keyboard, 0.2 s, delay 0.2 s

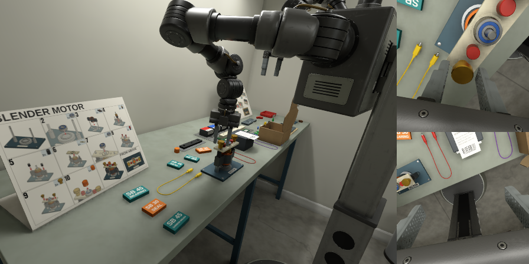R 343 32 1051, 0 100 0, 73 0 69, 110. L 126 301 798, 0 100 0, 96 0 -27, 38. Base. Camera 447, 4 32 95, 99 -11 0

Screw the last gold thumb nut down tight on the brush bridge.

L> x38
